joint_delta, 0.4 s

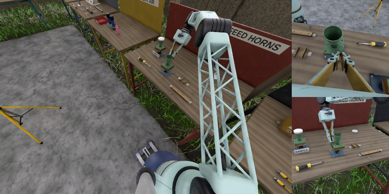R joints -18 71 36 22 98 -139, 903 412 109, -50 23 -84, 42 91 0, 8. Torso joints 143. Camera 43 241 710, 49 25 -84, 45 -89 0

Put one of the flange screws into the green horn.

R453430614372370359492
